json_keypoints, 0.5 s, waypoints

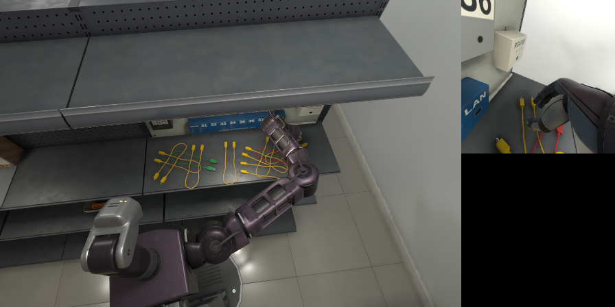R 454 -591 1158, 29 -17 -94, -31 -95 7, 27, tips 13 20 105, 18 59 105, 3 59 106, -10 59 102, -23 61 92. Base. Camera -45 -185 2001, 48 -13 -87, -27 -96 -1
{"arm": {"points": [418.7, -570.7, 1270.8, 460.7, -568.4, 1156.0, 446.3, -612.9, 1159.4], "thumb": [12.5, 19.6, 104.7], "index": [17.6, 59.0, 105.2], "middle": [3.4, 59.3, 105.6], "ring": [-10.5, 59.4, 102.3], "little": [-23.1, 61.2, 91.8]}, "base": [0.0, 0.0, 0.000]}

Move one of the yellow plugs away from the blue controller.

{"arm": {"points": [419.5, -569.9, 1270.9, 461.5, -567.5, 1156.0, 447.0, -612.3, 1159.5], "thumb": [12.6, 19.4, 104.7], "middle": [3.4, 59.4, 105.6], "ring": [-10.5, 59.3, 102.3], "little": [-23.1, 61.4, 91.8]}, "base": [28.8, 150.0, 0.000]}
